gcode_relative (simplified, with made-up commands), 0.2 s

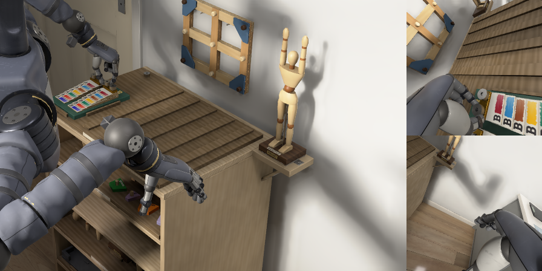R 341 -359 257, 0 0 -100, 94 34 0, 96, tips 15 -12 123, 21 106 124, 4 106 125, -13 107 122, -28 104 102. L 309 545 78, 0 0 -100, -95 32 0, 7, tips 16 -31 124, 15 -62 125, 6 -45 63, -10 -42 56, -22 -42 51. Base. Camera 126 -1453 1109, 21 82 -53, 97 -23 4

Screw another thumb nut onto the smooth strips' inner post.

T2 G91 G1 X-0.1 Y-0.4 Z0.0 A0.0 B0.0 C0.7 S0.0
T2 M100 (thumb) -0.8 14.1 4.6
T2 M100 (index) -2.6 -15.3 5.6
